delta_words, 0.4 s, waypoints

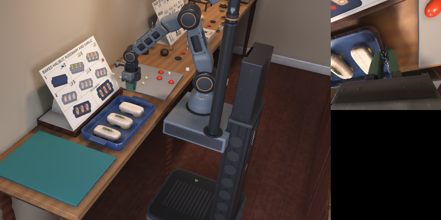R -110 1022 1684, 0 100 1, 49 0 87, 15. Base. Camera 1993, 4 56 83, 100 -6 0

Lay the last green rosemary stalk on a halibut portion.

R right 10 down 18 near 86 ccw 5 close 5 B500500500
